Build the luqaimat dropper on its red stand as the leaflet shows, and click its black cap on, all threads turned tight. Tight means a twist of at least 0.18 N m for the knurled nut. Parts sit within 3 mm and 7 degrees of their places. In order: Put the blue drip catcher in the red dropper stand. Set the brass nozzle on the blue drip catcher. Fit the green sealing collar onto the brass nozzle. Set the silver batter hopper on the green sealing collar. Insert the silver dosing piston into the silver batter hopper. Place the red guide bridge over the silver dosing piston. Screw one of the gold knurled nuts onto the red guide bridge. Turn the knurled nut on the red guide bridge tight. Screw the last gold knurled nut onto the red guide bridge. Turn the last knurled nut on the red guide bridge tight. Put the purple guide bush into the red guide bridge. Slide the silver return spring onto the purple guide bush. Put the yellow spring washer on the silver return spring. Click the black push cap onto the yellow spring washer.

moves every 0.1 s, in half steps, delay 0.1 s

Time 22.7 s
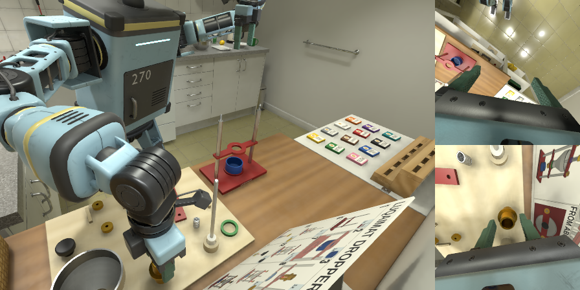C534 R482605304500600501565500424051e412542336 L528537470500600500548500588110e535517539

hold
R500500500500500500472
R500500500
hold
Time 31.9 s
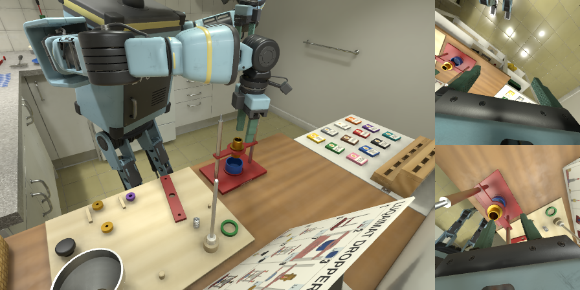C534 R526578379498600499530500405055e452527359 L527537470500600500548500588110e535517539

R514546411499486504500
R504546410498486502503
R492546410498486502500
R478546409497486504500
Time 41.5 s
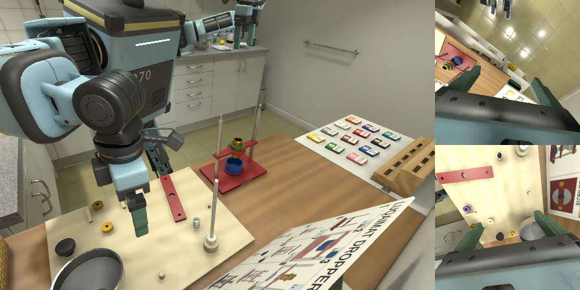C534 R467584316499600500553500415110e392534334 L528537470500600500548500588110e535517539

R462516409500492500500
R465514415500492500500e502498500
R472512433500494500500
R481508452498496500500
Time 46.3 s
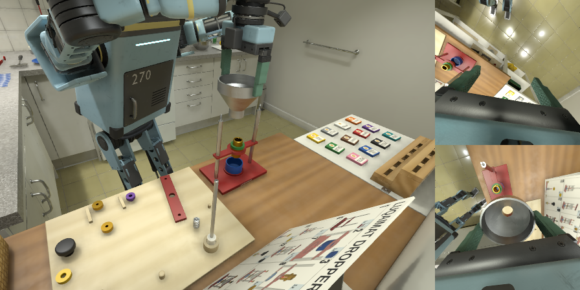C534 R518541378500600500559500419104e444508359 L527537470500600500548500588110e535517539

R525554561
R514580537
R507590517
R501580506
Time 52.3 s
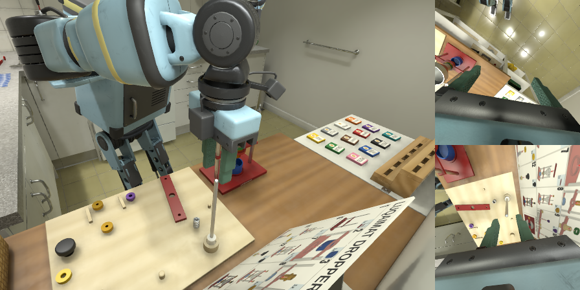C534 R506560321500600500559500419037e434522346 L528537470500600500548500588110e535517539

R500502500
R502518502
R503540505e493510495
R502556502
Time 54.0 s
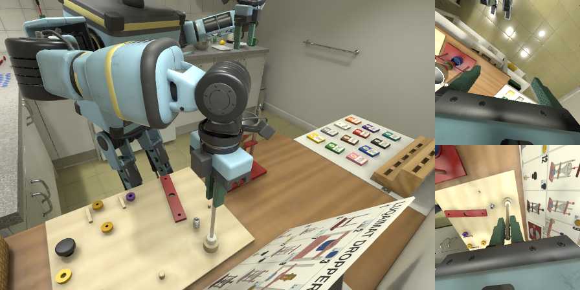C534 R506578322500600500559500419008e432529344 L528537470500600500548500588110e534517539

hold
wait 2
R500470500
R502440502
R504416511
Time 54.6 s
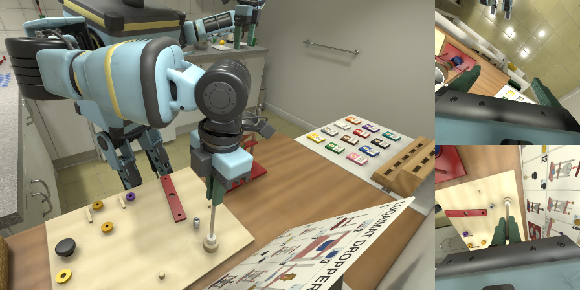C534 R506576322500600500559500419008e432528344 L528537470500600500548500588110e535517539

R506408523
R513410547
R518422568
R522434580
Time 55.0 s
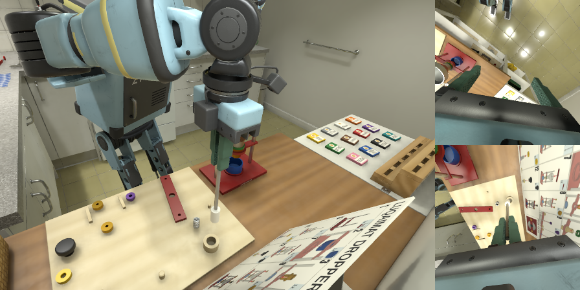C534 R508557327501600500559500419008e434519347 L527537470500600500548500588110e534517539

R523440585
R524444589
R523446589
R523444589e525460536
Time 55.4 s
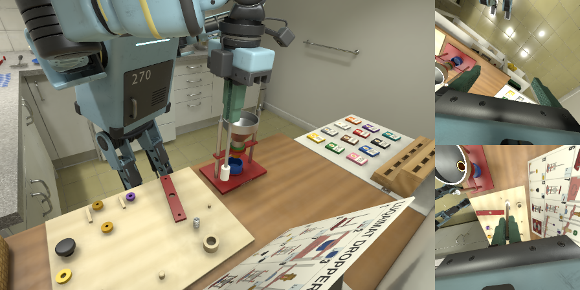C534 R512544346500600500559500419008e438512352 L528537470500600500548500588110e534517539

R523444589e524454542
R524444589e524450550
R525446587e530462553
R523442587e529462557
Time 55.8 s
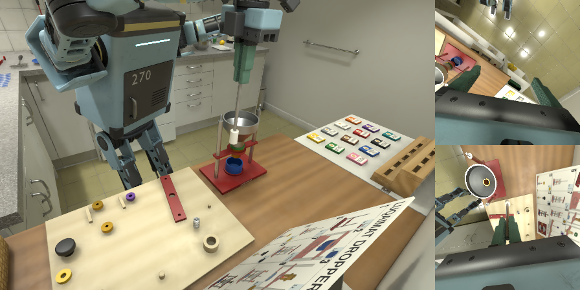C534 R516533363500600500559500419008e444503361 L528537470500600500548500588110e535517539

R521450584e527460561
R521468574e524472552
R517488561
R510516542
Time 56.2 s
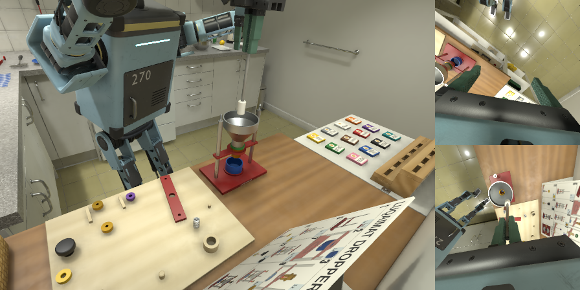C534 R521522384500600500559500419008e450496374 L528537470500600500548500588110e535517539

R504554523
R501580508
R500590502
R500578500
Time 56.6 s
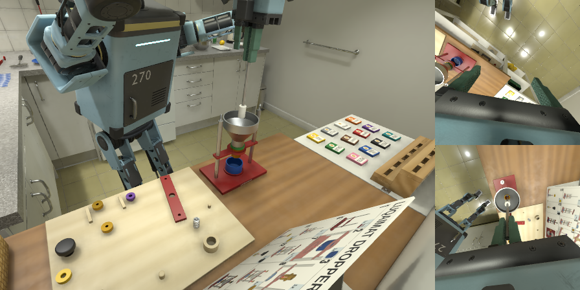C534 R522531390500600499559499419008e451499372 L527537470500600500548500588110e535517539

R500556502
R500530502
R498510500
hold
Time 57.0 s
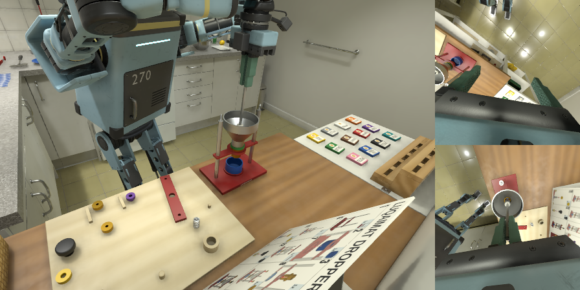C534 R523544390500600499559500419008e450504367 L528537470500600500548500588110e535517539

hold
hold
R502504500
R502508500
R502512500502500500500
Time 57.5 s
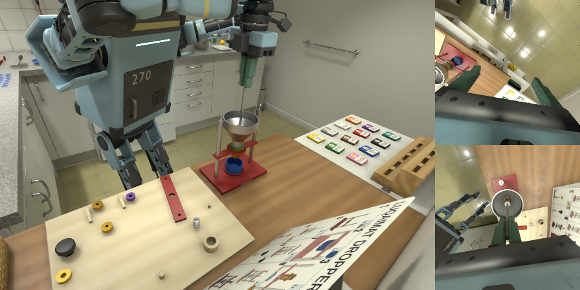C534 R523545390500600500559500419008e450504367 L528537470500600500548500588110e535517539

R500510498
R500510498
R500510500
R500512502
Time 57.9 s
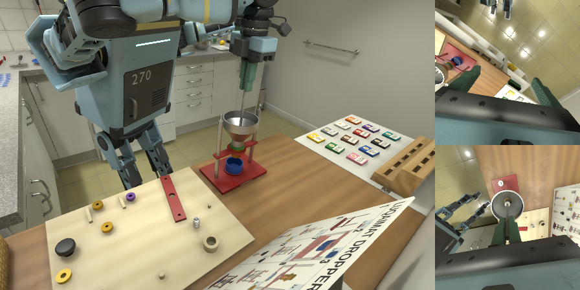C534 R523547390500600501559501419008e450506366 L528537470500600500548500588110e535517539

R500512502
R500512500
R500510500
R500510500
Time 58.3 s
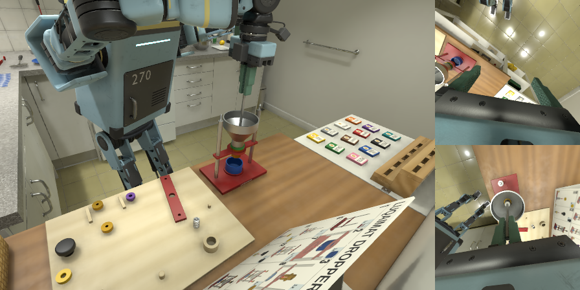C534 R523549390500600500559500419008e450507365 L527537470500600500548500588110e535517539

R500510500
R500512500e494500497
R500512500e498498500
R500510500
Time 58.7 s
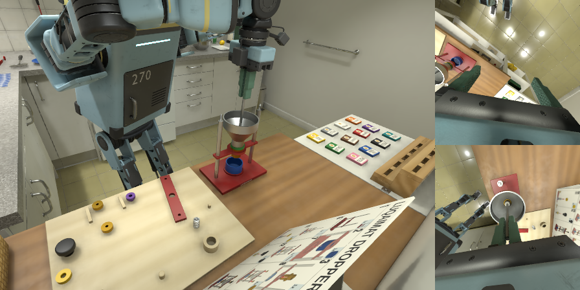C534 R523552390500600500559500419008e450507365 L528537470500600500548500588110e535517539

R500512500
R500510500
R500510500
R500510500
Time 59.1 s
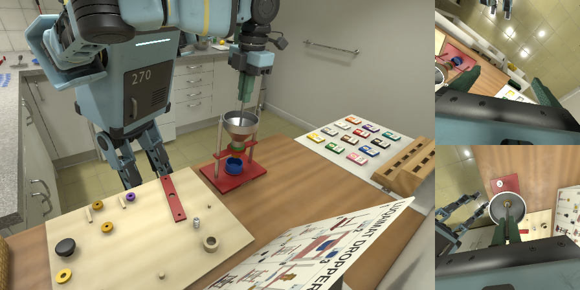C534 R523555390500600500559500419008e450508364 L528537470500600500548500588110e535517539

R500510500
R500512500
R500512502
R498510502
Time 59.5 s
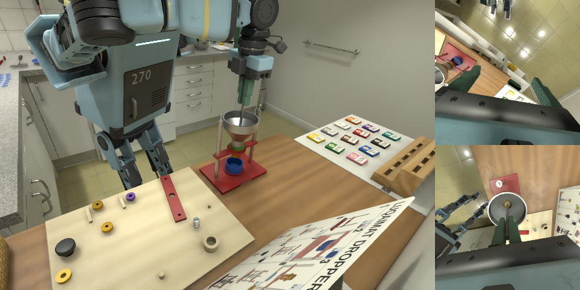C534 R523557390500600500559500419008e450509364 L527537470500600500548500588110e534517539

R500510500
R500512500
R500512500
R500508500
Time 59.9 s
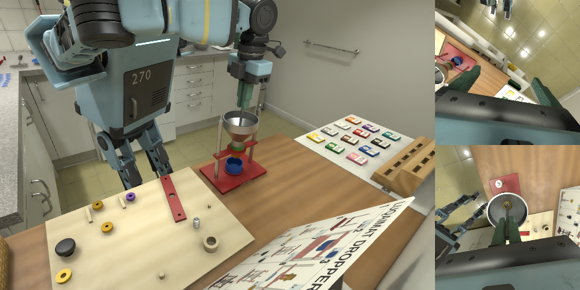C534 R523560390500600500559500419008e450510363 L527537470500600500548500588110e534517539

R500506500
R500506502
hold
hold
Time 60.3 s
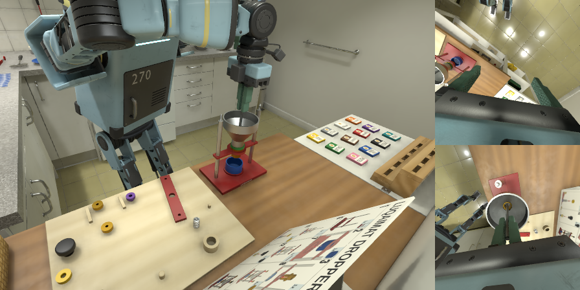C534 R523561390500600500559500419008e450511363 L528537470500600500548500588110e534517539

hold
R500502500
hold
R500500500
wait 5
R500500500500500500529
hold
hold
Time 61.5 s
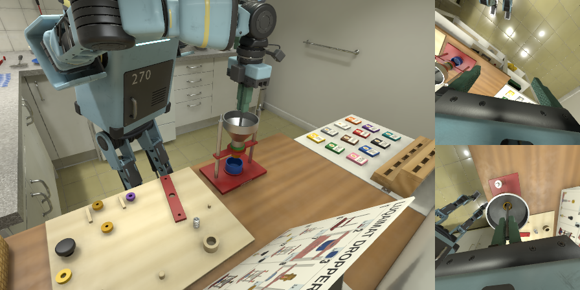C534 R523562390500600500559500419008e450511363 L528537470500600500548500588110e534517539

hold
hold
R500482500
R500456500
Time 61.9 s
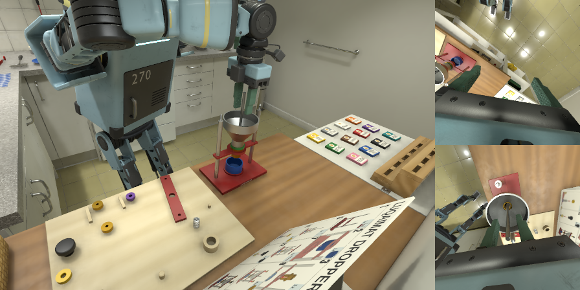C534 R523562390500600500559500419037e450511363 L528537470500600500548500588110e534517539

R500434500
R500426500500498500500
R496436497500490500500
R489456490500482500500
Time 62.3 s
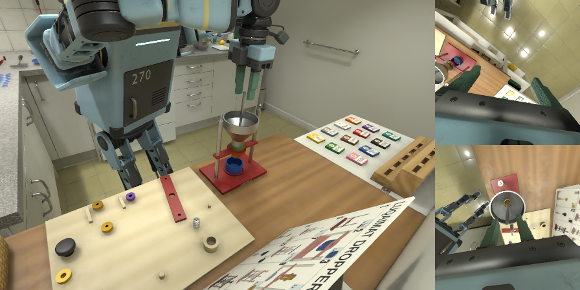C534 R523549390500600500559500419037e450506365 L527537470500600500548500588110e534517539

R476484482500474500500
R462512474500470500500
R449534464500468500500
R442546458500466500504
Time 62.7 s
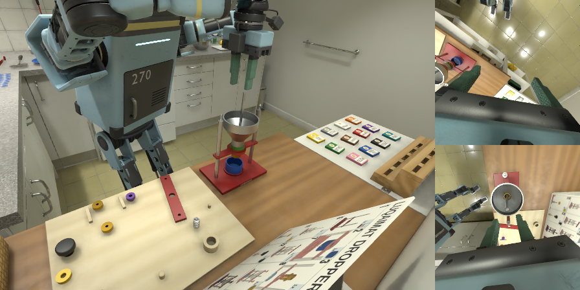C534 R518545387500600500573500431037e445505362 L528537470500600500548500588110e534517539

R436552456500464500500
R436554456500464500503e435528447
R436552456502464500500e434528453
R436552456502464500500e434532457
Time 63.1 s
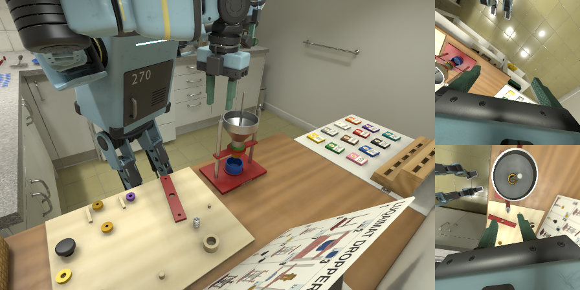C534 R505556377501600500588499453043e432511349 L528537470500600500548500588110e534517539

R436554456500464500500e435536461
R438554458500464500505e436534468
R443556461500464502500
R449560464500464502500
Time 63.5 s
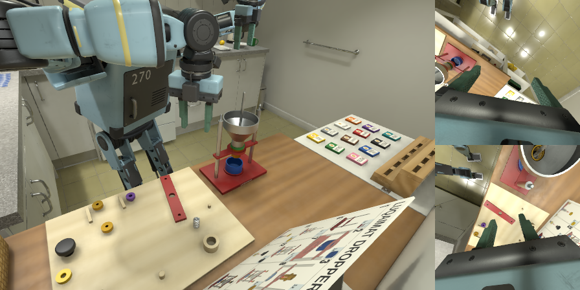C534 R491568367501600500598499479048e418519340 L528537470500600500548500588110e535517539

R456564471500464500500
R461568476500464500500
R471574479500464500500
R478580484500464500500
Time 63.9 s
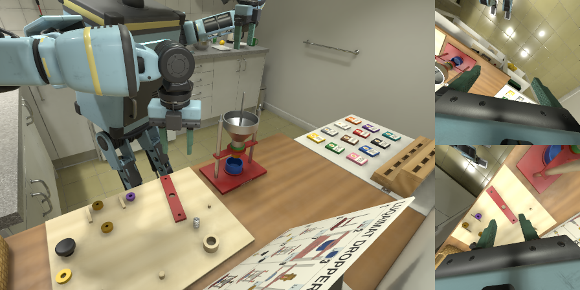C534 R481582360500600500600500507048e407527336 L527537470500600500548500588110e534517539

R485582492500464500500e490526496
R491582494500466500500
R496572497500472498500
R498560500500482500500
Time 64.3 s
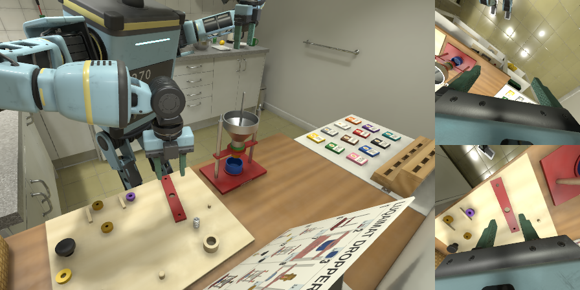C534 R478597357500600500595500530048e404533335 L527537470500600500548500588110e534517539

R500536500498492500500
hold
R500502500500500500500
hold
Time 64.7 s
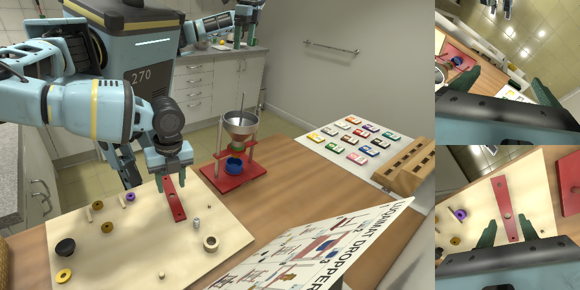C534 R478608357500600500591500541048e405537335 L528537470500600500548500588110e534517539

hold
R500510500
R500524498
R500534498
